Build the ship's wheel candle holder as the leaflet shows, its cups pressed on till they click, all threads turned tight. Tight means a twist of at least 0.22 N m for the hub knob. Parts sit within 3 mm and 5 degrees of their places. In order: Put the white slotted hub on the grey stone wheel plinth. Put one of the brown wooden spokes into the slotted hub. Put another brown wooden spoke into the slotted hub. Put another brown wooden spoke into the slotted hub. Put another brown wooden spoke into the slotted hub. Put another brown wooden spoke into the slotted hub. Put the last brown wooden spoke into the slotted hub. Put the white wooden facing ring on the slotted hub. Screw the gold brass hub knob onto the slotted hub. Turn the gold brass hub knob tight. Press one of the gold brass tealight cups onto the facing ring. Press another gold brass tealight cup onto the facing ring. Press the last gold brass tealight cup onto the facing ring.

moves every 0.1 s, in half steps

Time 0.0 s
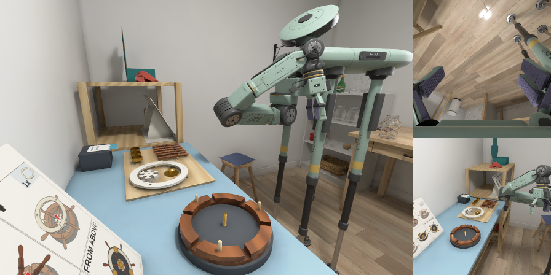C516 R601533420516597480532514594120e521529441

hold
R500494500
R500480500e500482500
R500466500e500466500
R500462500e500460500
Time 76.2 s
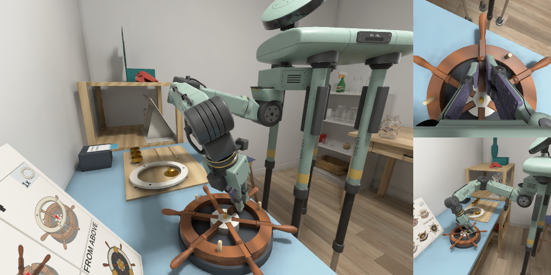C516 R519571353531588536576500435011e480509419

R500518500e500502500
R500520500
hold
hold
R500504500500500500510
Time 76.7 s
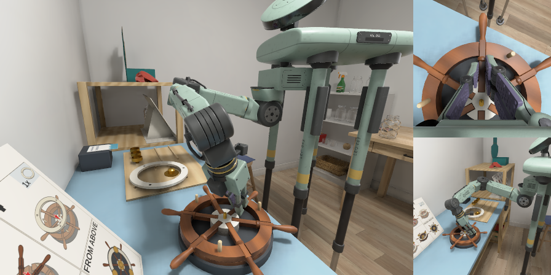C516 R519574353531588536576500435011e480509419

R500504502500500500507
hold
hold
R500496500
R500482498
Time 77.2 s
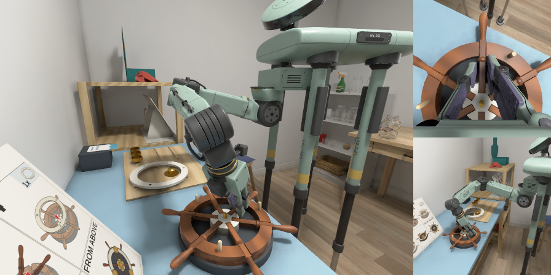C516 R519574353530588536576500435018e480510419

R498464500
R489442506498504502500
R472430514497512504500e499456538
R438436532491526509500e492448578
R407458548486540514517e486454611
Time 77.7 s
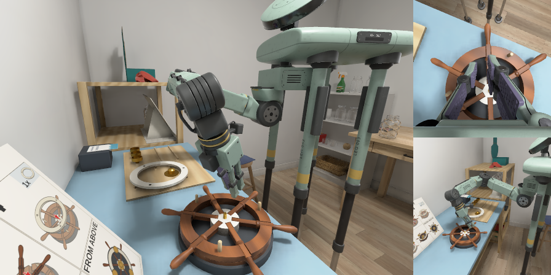C516 R513561356530590530570500429018e479501427

R385480559484548518500e478488628
R381494562486550520500e482506623
R381504562489550522500
R383508562491548523500e495514601
R385510561493548525500e500516591
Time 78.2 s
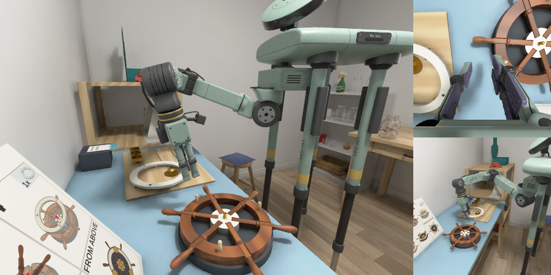C516 R483559372521598507533500406035e476501457

R383512562495548525500e508504580
R389516559497546525500e514492565
R402522551499540522500e512494549
R424534538500530518500e508500533
R445542527500522512500e503506520
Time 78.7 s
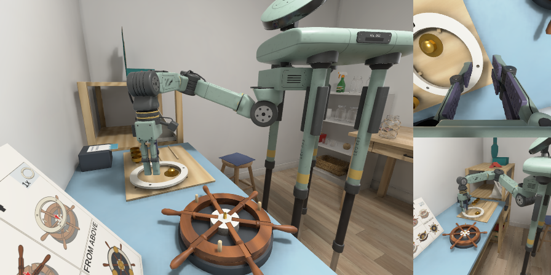C516 R457564386503600500496500400035e478501473

R474540514501512506500
R491532505
R500518500
hold
hold
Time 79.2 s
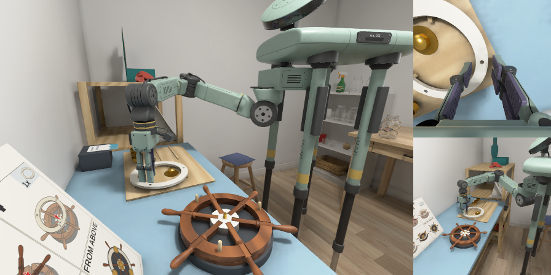C516 R453571387500600500491500400035e478503474

hold
R500510500
R500520500
R500528500
R498528500
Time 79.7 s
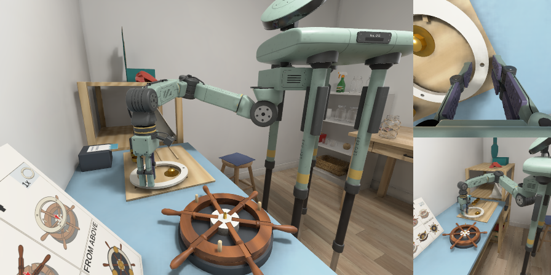C516 R453575388500600500491500400035e477505474

R498524500500502502500
R498520500
R500512500
hold
hold
R500500500500500500481
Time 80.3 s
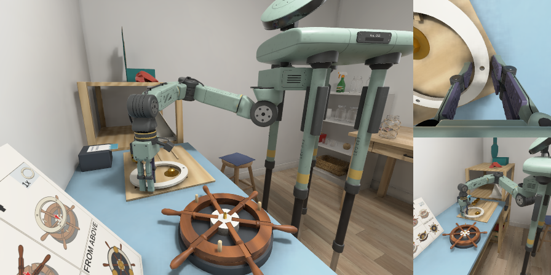C516 R453578388500600500490500400035e477507474

hold
hold
hold
hold
hold
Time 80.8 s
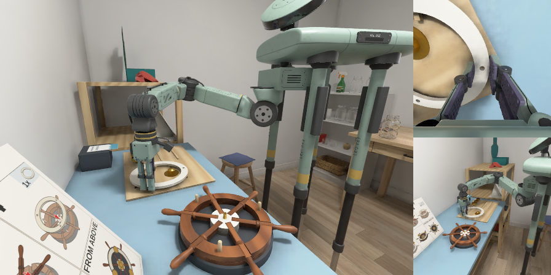C516 R453579387500600500490500400025e476507474

hold
hold
R500482500
R502462500500498500500e506480501
R512436496500492500500e510466499
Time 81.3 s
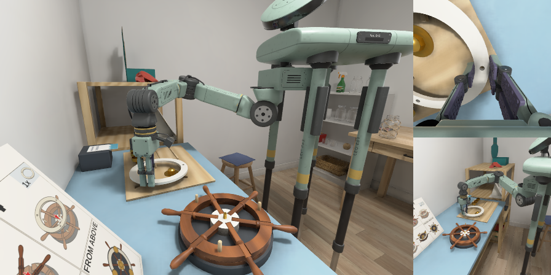C516 R453574387500600500491500400024e477506474

R529424488500480500500
R559432472500458498500e498496488
R584454461502440498500e489516475
R597474455502430500500e487514465
R603484452502426500500e490502455
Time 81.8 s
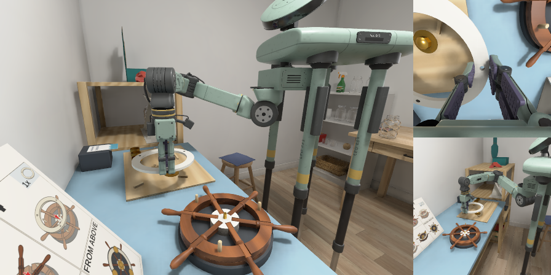C516 R472560379499600500536500407024e477504470

R599494453500428500500e492500453
R599496453500428498500
R597498455500430498500
R601496453502428498500
R601496453500428500500e496504426
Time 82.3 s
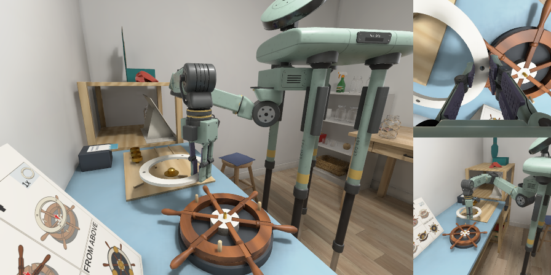C516 R497559367500600500585500448024e474505456

R599496453500428500500e500500423
R597498455500430500500e504504419
R601498453500428500500e507508412
R595502455500432500500e511508414
R588506460500436500500e514510420
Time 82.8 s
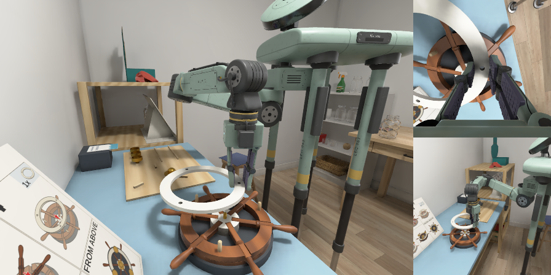C516 R522559355499600500600501507024e476506434

R571516469500448498500e514514434
R557526472500458498500
R532528484500478500500
R515528492498490500500
R504518499
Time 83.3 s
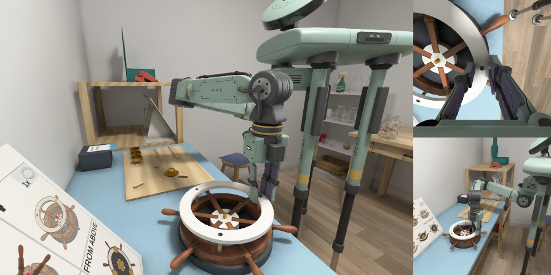C516 R532566351500600500595500532024e478510423

hold
hold
hold
R498504500
R500510500
R500514500
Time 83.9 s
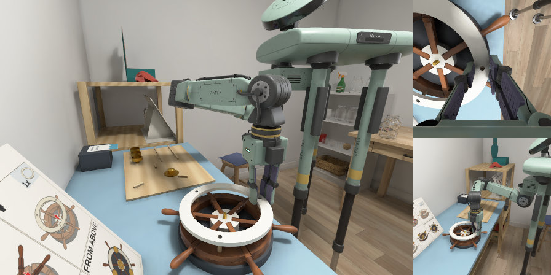C516 R532567351500600500595500532024e478512423

R500514500
R500516500
R500520500
R500522500500500502500
R500518500
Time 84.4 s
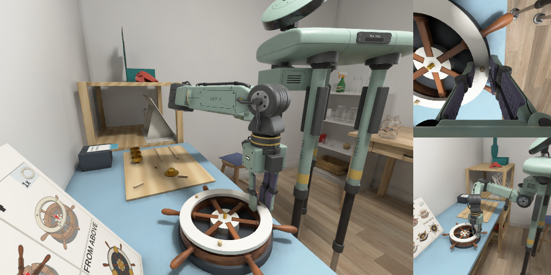C516 R532572351500600500595500532024e477514423

R500510500
hold
hold
R500504500500500500510
hold
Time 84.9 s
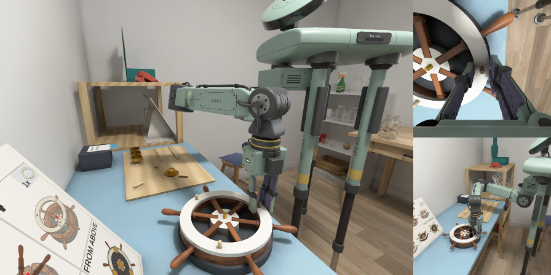C516 R532573351500600500595500532026e477514422

hold
hold
hold
hold
R500492500
R500476500e502484502
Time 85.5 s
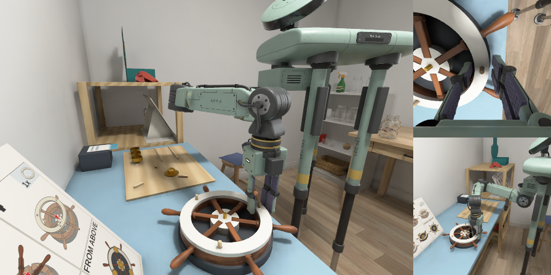C516 R532572351500600500595500532034e477515422

R495458505500498500500e501476510
R484442514500494500500e497474525
R464442533500486500500e488482550
R439456558500474500500e479496583
R420476579500466500503e474516608
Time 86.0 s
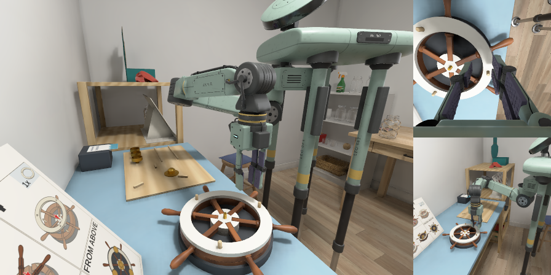C516 R523560359500600499590501544034e475510432

R411488588502462500500e477526618
R409494589502462500500e490506626
R410500586502462500500e501498629
R409500589502462502500e508508620
R411502588502460500500e518502621
